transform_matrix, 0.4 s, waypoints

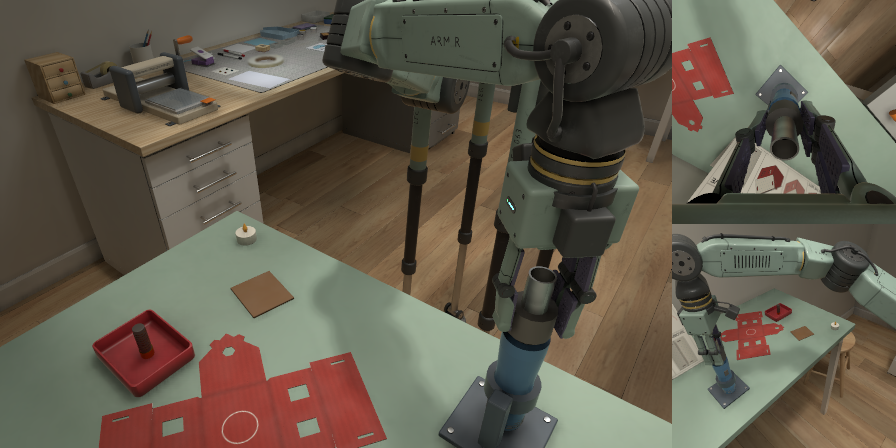R 607 478 183, 0 0 -100, -82 57 0, 41. Base. Camera 951 633 516, -49 -66 -57, -79 61 -3
matrix: -0.568 -0.823 0.000 0.607 -0.823 0.568 -0.002 0.478 0.001 -0.001 -1.000 0.183; gripper: 0.041
base: 0.000 0.000 0.000

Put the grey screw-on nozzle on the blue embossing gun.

matrix: -0.997 -0.080 -0.001 0.607 -0.080 0.997 -0.002 0.478 0.001 -0.002 -1.000 0.181; gripper: 0.032
